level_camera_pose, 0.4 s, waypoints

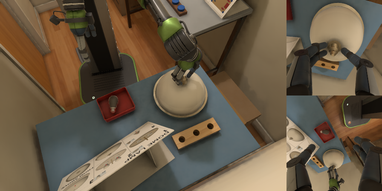R -217 538 481, 0 100 0, -3 0 100, 100, tips 0 -59 146, 12 58 147, -12 58 147. L 132 718 452, -7 100 -5, 84 8 54, 35, tips 0 26 145, 12 -26 146, -12 -26 146. Base. Camera 868, -5 89 46, 100 5 0
R446634370500600500497500600100t500500500i500500500m500500500 L533679363493600495584508554035t500500500i500500500m500500500 B500500500

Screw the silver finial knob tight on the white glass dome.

L533679363501600493490507599035
